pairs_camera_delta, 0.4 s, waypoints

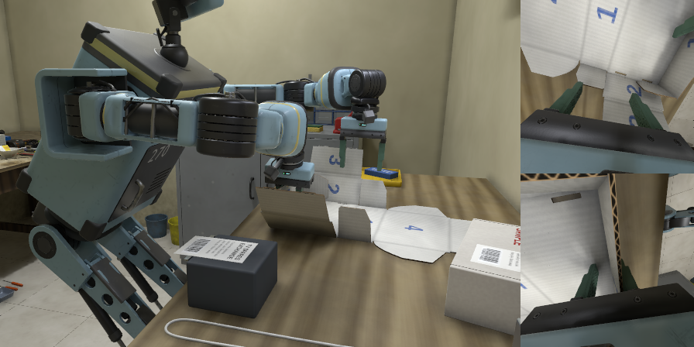R 73 86 1060, 3 90 44, -94 -12 31, 34. L 264 -24 1111, -2 97 23, -94 -10 33, 84. Base. Camera 353, 0 -97 -24

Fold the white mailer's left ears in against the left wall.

R: position x=+0 y=+17 z=+3 rotation rx=+0.3 ry=-0.5 rz=+1.9 grip=+1 | L: position x=+34 y=+20 z=-7 rotation rx=+0.1 ry=+0.0 rz=-0.1 | base forward=+0 left=+0 turn_left=+0.0
